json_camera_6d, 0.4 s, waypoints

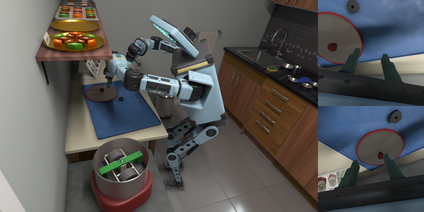R -283 -258 1486, -50 71 50, 3 59 -81, 56. L -345 -149 1335, -23 79 56, 1 58 -81, 49. Base. Camera 870, 10 -81 -58
{"right": {"position": [-0.283, -0.258, 1.486], "rotation": [0.866, 0.391, 0.311, 0.027, 0.585, -0.810], "gripper": 0.056}, "left": {"position": [-0.345, -0.149, 1.335], "rotation": [0.972, 0.185, 0.145, 0.012, 0.579, -0.815], "gripper": 0.049}, "base": [0.000, 0.000, 0.000]}

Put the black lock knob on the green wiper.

{"right": {"position": [-0.240, -0.309, 1.524], "rotation": [0.867, 0.391, 0.310, 0.026, 0.585, -0.811], "gripper": 0.056}, "left": {"position": [-0.291, -0.112, 1.462], "rotation": [0.994, 0.079, 0.078, 0.018, 0.584, -0.812], "gripper": 0.049}, "base": [0.000, 0.000, 0.000]}
